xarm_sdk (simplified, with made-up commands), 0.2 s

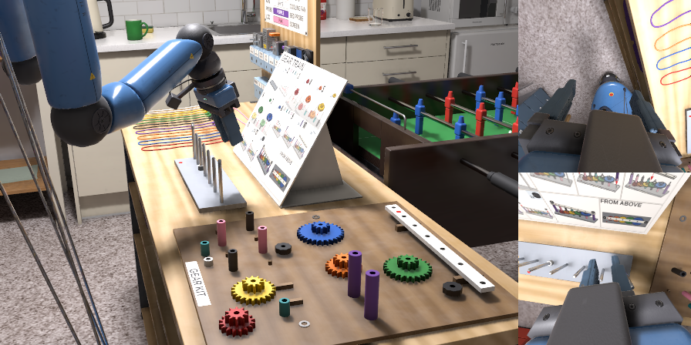R 466 -84 141, 34 0 -94, -2 -100 0, 25. L 349 538 154, 0 0 -100, 60 -80 1, 94. Base. Camera -214 -1206 524, 52 78 -34, 83 -56 -3
right.set_servo_cartesian([466.4, -83.8, 140.9, -179.7, -20.0, -1.3])
right.set_gripper_position(223)
left.set_servo_cartesian([349.5, 538.2, 153.9, 179.7, -0.1, 37.1])
left.set_gripper_position(850)
base.move(0.0, 0.0, 0.0)

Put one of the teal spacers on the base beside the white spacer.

right.set_servo_cartesian([456.3, -138.0, 141.7, -180.0, -20.0, 2.5])
left.set_servo_cartesian([349.6, 538.3, 153.8, 179.8, -0.1, 37.1])
